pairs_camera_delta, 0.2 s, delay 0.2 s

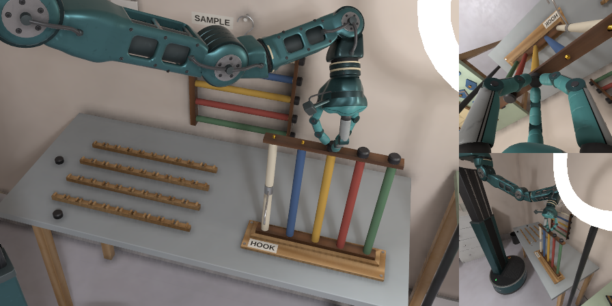R 224 -26 1106, -2 77 64, -9 -64 76, 16, tips 0 -16 152, 14 8 152, -14 8 152. Base. Camera 1759, 2 -76 -64

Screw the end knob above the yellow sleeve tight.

position x=+1 y=-7 z=-5 rotation rx=+0.6 ry=-8.0 rz=-6.8 grip=-1 thumb thumb_x=+0 thumb_y=+0 thumb_z=+0 index index_x=+0 index_y=+0 index_z=-1 middle middle_x=+0 middle_y=+1 middle_z=+0 | base forward=+0 left=+0 turn_left=+0.0
